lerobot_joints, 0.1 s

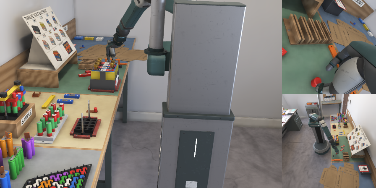R joints -35 71 64 8 0, 646 423 874, -1 0 -100, 83 56 0, 20, tips 15 23 124, 15 71 126, 6 44 74. Torso joints 746. Base. Camera -1255 207 1431, 93 1 -37, 3 -100 4
{"j1.pos": -34.6, "j2.pos": 70.6, "j3.pos": 64.5, "j4.pos": 8.2, "j5.pos": 0.3, "grip.pos": 21, "thumb_x.pos": 14.9, "thumb_y.pos": 22.5, "thumb_z.pos": 124.4, "index_x.pos": 15.0, "index_y.pos": 71.3, "index_z.pos": 125.6, "middle_x.pos": 6.5, "middle_y.pos": 43.8, "middle_z.pos": 74.0, "t1.pos": 746.1, "forward.pos": 0.0, "left.pos": 0.0, "turn_left.pos": 0.0}

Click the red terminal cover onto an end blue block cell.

{"j1.pos": -34.2, "j2.pos": 72.3, "j3.pos": 63.2, "j4.pos": 7.5, "j5.pos": 0.0, "grip.pos": 21, "thumb_x.pos": 15.1, "thumb_y.pos": 23.0, "thumb_z.pos": 124.5, "index_x.pos": 14.7, "index_y.pos": 70.6, "index_z.pos": 125.6, "middle_x.pos": 6.2, "middle_y.pos": 43.9, "middle_z.pos": 73.7, "t1.pos": 746.1, "forward.pos": -0.1, "left.pos": 0.0, "turn_left.pos": 0.0}
